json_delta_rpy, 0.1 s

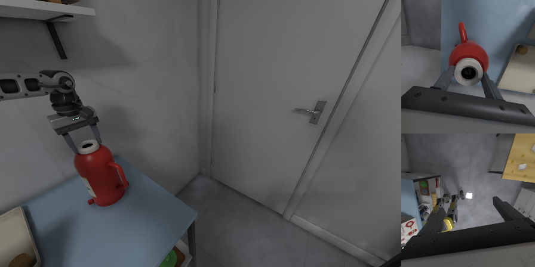R 343 -398 529, 0 0 -100, 0 -100 0, 110. L 426 519 264, 1 1 -100, -92 39 -1, 62. Base. Head 16 31. Camera 125 24 564, 82 24 -51, 28 -96 0

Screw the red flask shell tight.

{"left": {"position": {"x": -0.2, "y": 0.2, "z": -2.1}, "rotation": {"roll": 0.1, "pitch": 0.2, "yaw": -4.4}, "grip": 0.47}}
